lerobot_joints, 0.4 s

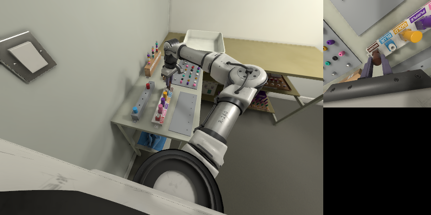R joints 31 104 -96 87 -75 85 167, 795 124 80, 0 0 -100, -92 39 0, 23. Torso joints 540. Camera 242 20 544, 59 16 -79, 27 -96 0
{"j1.pos": 30.9, "j2.pos": 104.4, "j3.pos": -96.1, "j4.pos": 86.7, "j5.pos": -75.1, "j6.pos": 84.7, "j7.pos": 167.5, "grip.pos": 21, "t1.pos": 539.8}

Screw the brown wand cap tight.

{"j1.pos": 31.0, "j2.pos": 104.5, "j3.pos": -96.3, "j4.pos": 86.8, "j5.pos": -75.1, "j6.pos": 84.5, "j7.pos": 169.2, "grip.pos": 35, "t1.pos": 539.7}
